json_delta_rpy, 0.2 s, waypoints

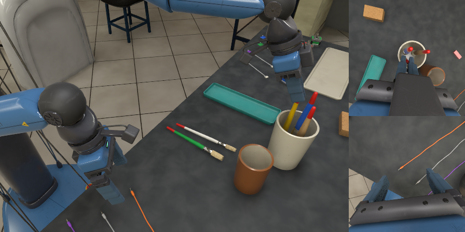R 541 -36 97, 26 11 -96, 57 -82 7, 94. L 825 310 207, 46 4 -89, 10 -99 1, 8. Camera 814 -255 606, -36 62 -69, 87 50 0

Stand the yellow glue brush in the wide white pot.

{"right": {"position": {"x": 0.3, "y": 0.1, "z": 0.0}}, "left": {"position": {"x": 0.0, "y": 0.2, "z": -1.4}, "rotation": {"roll": 0.2, "pitch": -0.3, "yaw": 0.0}, "grip": 0.17}}
